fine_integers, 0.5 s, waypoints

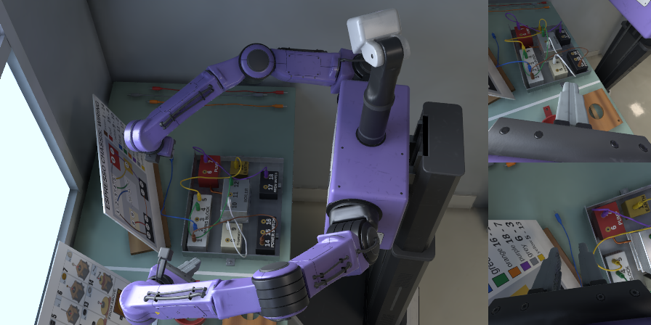R 589 -58 183, -3 -41 -91, -100 7 0, 29. L 428 292 237, -35 -74 -57, -91 42 0, 0. Base. Camera 164 906 1624, 11 -55 -83, -99 -15 -3
58948,-5825,18260,19118,-20527,4119,2930,42751,29180,23730,12094,-19034,6318,0,0,0,0

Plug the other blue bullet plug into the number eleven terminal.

61172,-14831,5304,19223,-15074,9095,2930,42733,29161,23741,12088,-19028,6319,49,1,2,3
